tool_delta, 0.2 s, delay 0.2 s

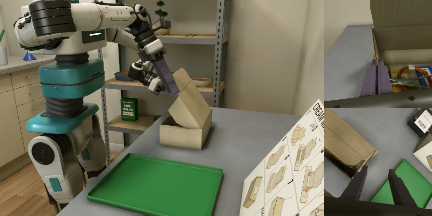R 33 229 871, 45 89 -6, 23 -18 -96, 50. L 107 340 1117, 87 43 -24, -24 -6 -97, 2. Base. Camera 454, 0 32 95, 100 1 0

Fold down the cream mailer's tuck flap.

R527504489506493467500 L499500501500499499498
